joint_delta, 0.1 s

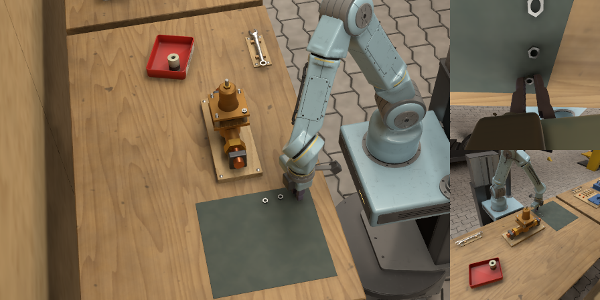R joints 3 23 40 129 -38 41 32, 384 185 16, 2 0 -100, 26 -97 1, 14. Torso joints 427. Base. Camera 693 1209 1480, -8 -64 -77, -98 18 -5

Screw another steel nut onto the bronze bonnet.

R502500502500502499498493 B500500500
